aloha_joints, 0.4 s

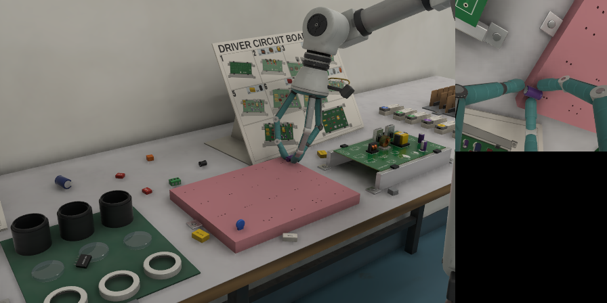R joints 13 95 -37 89 -68 60 103, 417 -512 29, 10 25 -96, 41 87 27, 19, tips 0 -16 200, 13 8 199, -14 8 199. Torso joints 346. Base. Camera 47 425 457, 46 -80 -38, -87 -50 0
[0.229, 1.654, -0.645, 1.557, -1.178, 1.048, 1.801, 0.11, 0.000, -0.016, 0.200, 0.013, 0.008, 0.199, -0.014, 0.008, 0.199, 0.346, 0.000, 0.000, 0.000]

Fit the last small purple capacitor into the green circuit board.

[0.253, 1.660, -1.003, 1.379, -0.349, 0.991, 1.062, 0.11, 0.000, -0.016, 0.200, 0.014, 0.008, 0.199, -0.013, 0.008, 0.199, 0.346, 0.000, 0.000, 0.000]
